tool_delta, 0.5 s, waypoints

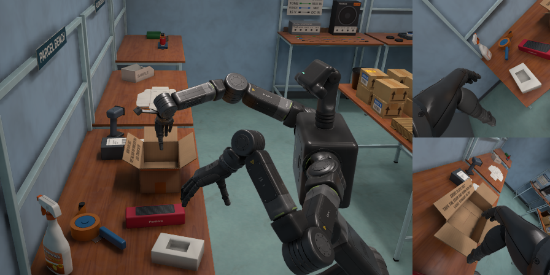R -166 741 1534, 0 100 0, -17 0 99, 96, tips 15 -12 123, 21 106 124, 4 106 125, -13 107 122, -28 104 102. L 20 663 994, 0 100 -1, 100 0 -10, 96, tips 15 12 123, 21 -106 124, 4 -106 125, -13 -107 122, -28 -104 102. Base. Camera 1012, 1 42 91, 100 -3 0

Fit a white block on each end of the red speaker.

R501498500500500500500t500500500i500500500m500500500r500500500l500500500 L498500501500500500500 B496620503
